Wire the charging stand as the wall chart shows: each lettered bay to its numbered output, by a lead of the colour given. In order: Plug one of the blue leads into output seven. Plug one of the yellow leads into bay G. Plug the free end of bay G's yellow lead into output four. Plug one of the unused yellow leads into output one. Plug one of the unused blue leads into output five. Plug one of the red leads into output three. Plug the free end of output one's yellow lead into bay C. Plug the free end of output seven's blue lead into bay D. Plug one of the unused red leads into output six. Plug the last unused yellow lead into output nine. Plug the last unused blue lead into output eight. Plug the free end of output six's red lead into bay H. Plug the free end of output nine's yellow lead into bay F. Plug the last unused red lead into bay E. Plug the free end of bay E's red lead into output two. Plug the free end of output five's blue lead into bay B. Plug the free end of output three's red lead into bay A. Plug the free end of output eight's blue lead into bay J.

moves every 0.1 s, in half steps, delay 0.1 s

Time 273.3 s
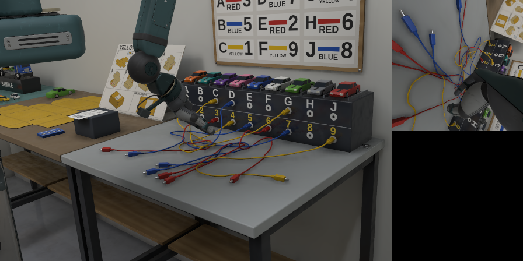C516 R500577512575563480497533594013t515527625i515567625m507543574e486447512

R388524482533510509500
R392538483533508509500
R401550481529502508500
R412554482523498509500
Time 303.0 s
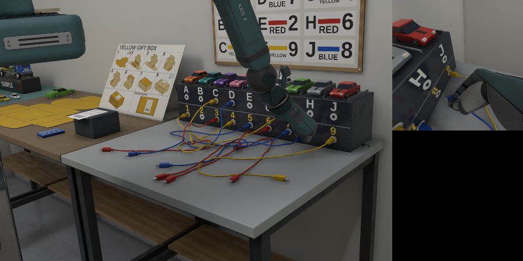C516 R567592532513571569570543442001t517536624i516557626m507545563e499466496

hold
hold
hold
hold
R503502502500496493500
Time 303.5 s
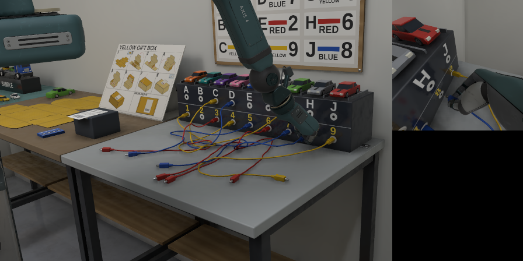C516 R568592533513571569570543442001t517536624i516557626m507545563e498467496

R505502506501494488500
R507502507500494490500
R507500507
R507500507500500500500
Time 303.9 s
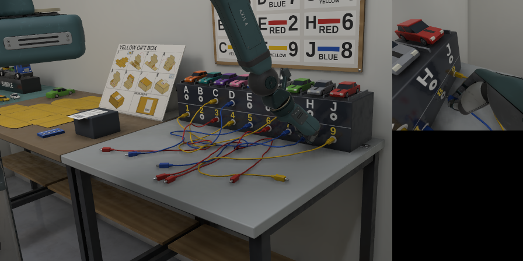C516 R569593534514571569574539445001t517536624i516557626m507545563e498469497

R507500507500502503500
R507500507504508508500
R507498507505512513500
R505498506505510511500t501513496i502486494
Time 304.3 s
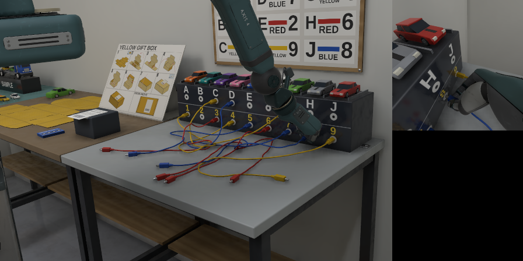C516 R570593536514570570570542443001t517535624i516557626m507545563e498470497

Rt502515495i503483493
Rt503518494i504481492
R503500502500500500500t503521492i504479491
Rt504523491i504476489
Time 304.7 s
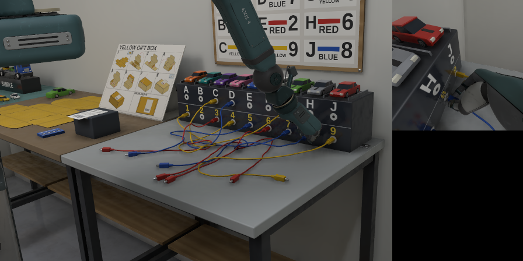C516 R570593536514570570567546441000t516536624i517557626m507545563e498470497

Rt504525490i502473487
Ri505474488
R503498502t505528488i506472486
R505498503501506506500t506532485i507468483
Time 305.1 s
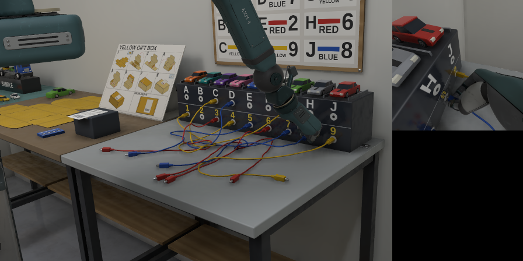C516 R570593536514570570567546441000t516536624i516557625m507545563e498470497

R507498507502510514500t506533484i507468482
R509498509502514518500
R510496510502514518500i507468482
hold
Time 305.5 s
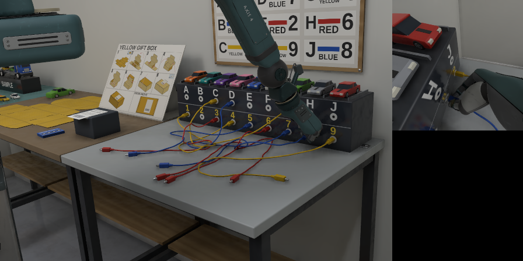C516 R571592536512570570558552437000t515536624i516556625m507545563e498470498

hold
R505500506500500500500
hold
Rt507527488i506473486
R503502502t503511497i502489496
R500502500t500499500i500501500
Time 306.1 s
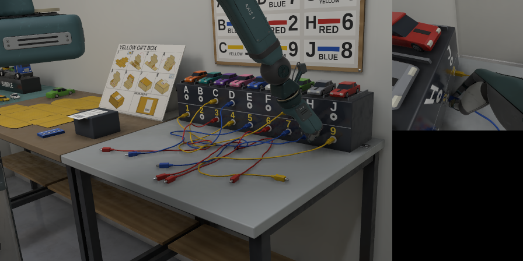C516 R571592537511571570554554436000t515536624i516557625m507545563e498470498

R500502500t500497500i500503500
R500502500t500495500i499504500
R498502499501496491500t500495500i499505500m500501503
R495504497503492482500m500500505
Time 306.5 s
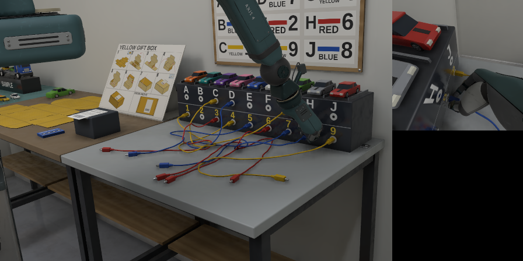C516 R571592537512571570555554436004t515533624i516560626m507545563e498470498

R493506495502490477500t501499500i500502500m500499504
R495506497501490478500m499498507
R497504498500494486500
Rm500500505
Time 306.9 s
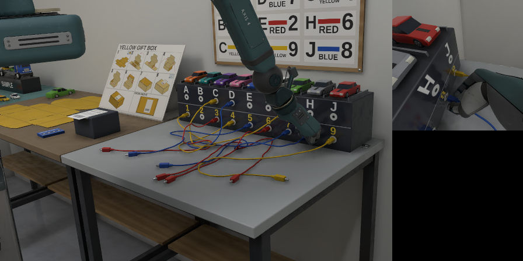C516 R570593536516568571564548440009t515530624i515564626m507544567e498470498

R498500499501500498500m500500502
Rm500500502
hold
Rt500505500i501494500
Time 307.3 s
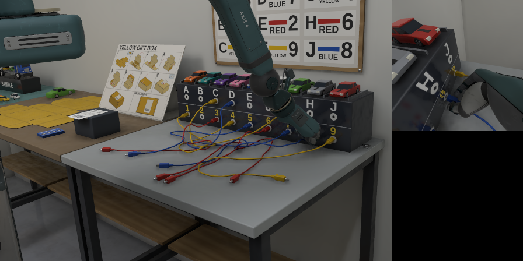C516 R570593536518567572567545441008t515530624i515564626m506543573e498471497

hold
Rt499505500i500494500
Rt499505500i500494500
Rt501510497i502488496m500500499
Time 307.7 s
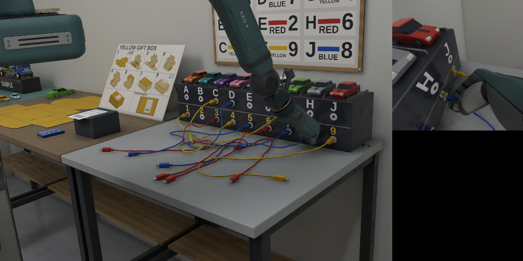C516 R570593536518567572567545441002t515534625i516559626m506543574e498471497

Rt503523491i505476489m500500497
Rt505533483i507467481
R499500502m500500497
Rt504534483i507467481m500500497
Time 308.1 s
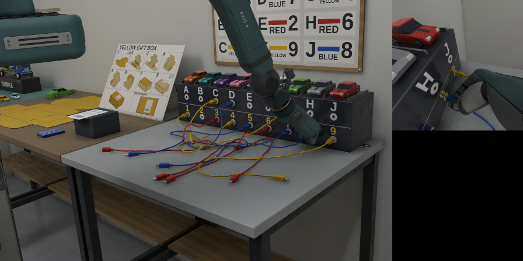C516 R570593536518567572567545441000t515536624i516556626m506543571e498471497

Rm500500497
Rt504533484m500500497
hold
Rm500500497
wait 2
Rm500500497
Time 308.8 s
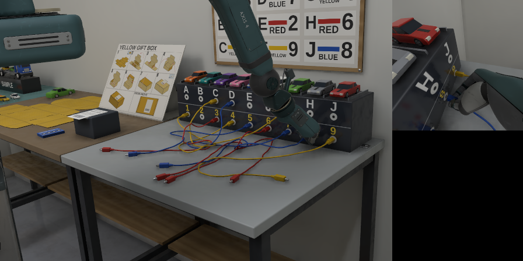C516 R570593536518567572567545441000t515536624i516556626m506544566e498471497

R499498502
hold
Rm500501499
hold
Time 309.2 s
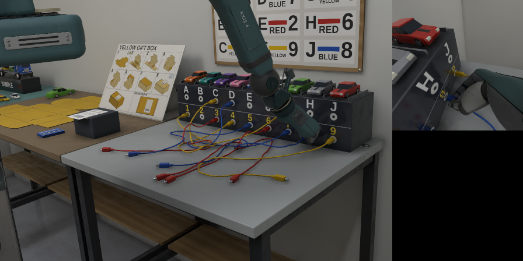C516 R570593536518567572567545441000t516536624i516556626m506544563e498471497

hold
R502496504498504513500
R507494507496510527500
R509492509498516530500
R509492511502518526500
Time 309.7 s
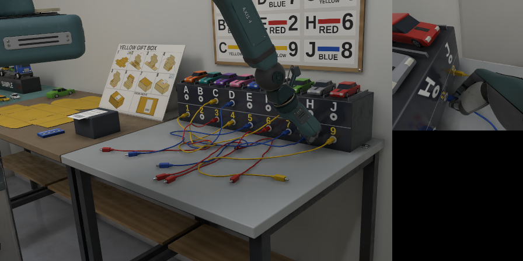C516 R570593536513570570559552438000t514536624i516556626m506545563e498470498

R511494512502518521500
R511494515501514516500
R513496516501510513500
R513496516501508508500
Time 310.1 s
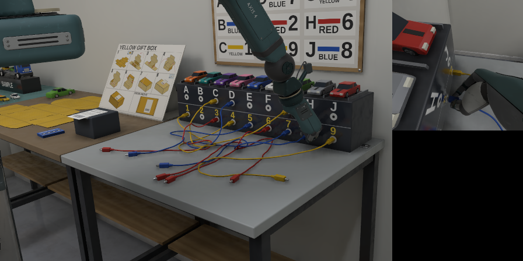C516 R571592537511571569543560432000t511537623i516557626m506545563e498471498

Rt511531484
hold
R505494511501500498500
hold
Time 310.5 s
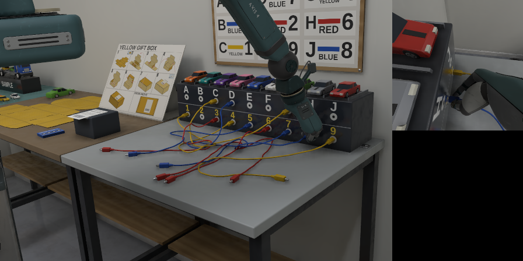C516 R572592538511572569539561431000t510538623i516557626m506545563e498472498

R506496509t512529486i507467482
R500498503t511527488i506468484
R496500499t511526489i506470485
R496502499500500500500t511526489i506471486
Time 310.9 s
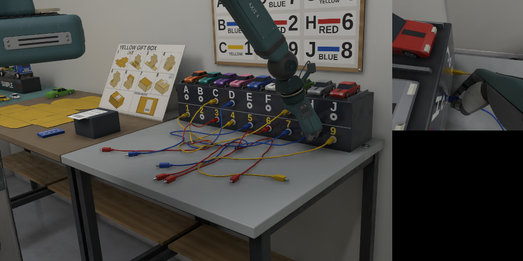C516 R572592537511572569539561431000t512538623i516557626m506545563e498472498

R496500499t510526489
R497500500t510526489i506472487
Ri505473487
Rt509526489
